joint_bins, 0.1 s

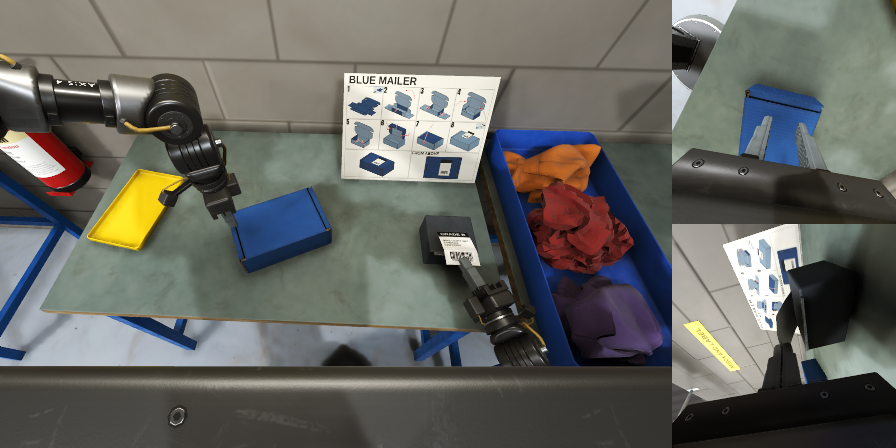R joints 5 52 -85 104 66 3 -51, 407 -292 112, 95 30 -4, -4 0 -100, 0. L joints 92 31 -116 101 -65 -3 92, 506 245 162, 0 0 -100, 92 39 0, 34. Torso joints 865. Base. Head 0 58. Camera 119 0 746, 53 0 -85, 0 -100 0

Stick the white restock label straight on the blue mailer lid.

127 132 127 138 127 124 123 0 128 128 128 128 128 128 128 78 128 128 128 128 128 128
